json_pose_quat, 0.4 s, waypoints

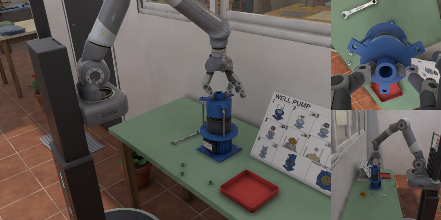R 515 -231 286, -1 0 -100, 92 -39 0, 30, tips 0 -28 175, 30 95 176, 0 25 177, -30 95 176. Camera -330 -1245 891, 44 78 -45, 85 -53 -8
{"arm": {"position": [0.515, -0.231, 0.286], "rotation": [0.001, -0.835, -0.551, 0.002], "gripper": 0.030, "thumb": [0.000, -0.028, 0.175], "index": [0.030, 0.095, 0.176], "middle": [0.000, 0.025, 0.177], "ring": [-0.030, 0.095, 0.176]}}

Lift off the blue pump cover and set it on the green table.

{"arm": {"position": [0.507, -0.235, 0.355], "rotation": [0.002, -0.832, -0.555, 0.003], "gripper": 0.016, "thumb": [0.000, -0.008, 0.168], "index": [0.030, 0.095, 0.177], "middle": [0.000, -0.004, 0.165]}}
